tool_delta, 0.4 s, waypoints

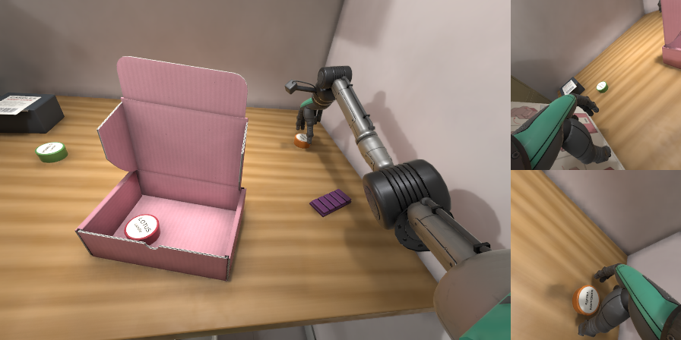R 205 344 653, 10 99 -8, -10 9 99, 88, tips 15 -4 124, 24 99 126, 6 99 125, -10 40 66, -21 39 60. L -540 257 233, 10 99 8, -13 9 -99, 67, tips 15 -6 124, 24 -88 125, 7 -88 125, -10 -40 66, -21 -39 60. Base. Head -26 25. Camera 388, 7 62 78, 99 -12 0

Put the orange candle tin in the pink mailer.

R502502524500500500461t500522500i500482500m500479500r500500501l500500500 L500499501500500500501t500500500i500500500m500500500r500500500l499499499 B500500500 E502502
